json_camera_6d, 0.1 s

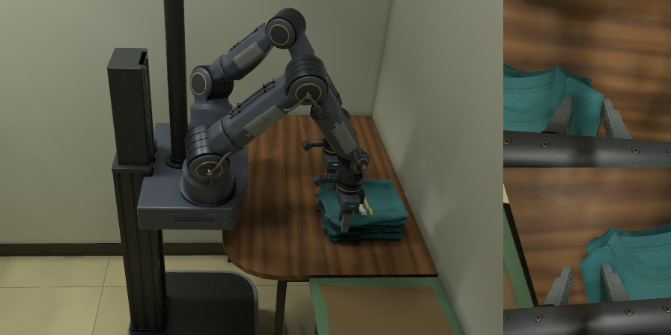R 265 158 1683, -3 82 57, -3 -57 82, 40. L 245 48 1845, -3 82 57, -3 -57 82, 40. Base. Camera 1163, 3 -82 -57
{"right": {"position": [0.265, 0.158, 1.683], "rotation": [-0.999, -0.008, -0.044, -0.032, -0.570, 0.821], "gripper": 0.040}, "left": {"position": [0.245, 0.048, 1.845], "rotation": [-0.999, -0.011, -0.039, -0.026, -0.569, 0.822], "gripper": 0.040}, "base": [0.000, 0.000, 0.000]}

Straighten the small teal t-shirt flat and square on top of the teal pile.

{"right": {"position": [0.265, 0.157, 1.684], "rotation": [-0.999, -0.008, -0.045, -0.032, -0.570, 0.821], "gripper": 0.036}, "left": {"position": [0.245, 0.049, 1.844], "rotation": [-0.999, -0.012, -0.039, -0.025, -0.569, 0.822], "gripper": 0.036}, "base": [0.000, 0.000, 0.000]}
